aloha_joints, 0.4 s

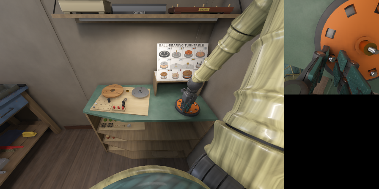R joints 161 29 -36 127 -26 -22 2, 442 -579 47, 1 1 -100, -38 -93 -1, 21. Torso joints 634. Camera 126 -40 614, 69 -36 -63, -46 -89 0
[2.804, 0.511, -0.635, 2.210, -0.457, -0.386, 0.039, 0.19, 0.634]

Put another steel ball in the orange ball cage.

[2.852, 0.475, -0.623, 2.215, -0.435, -0.441, 0.041, 0.19, 0.634]
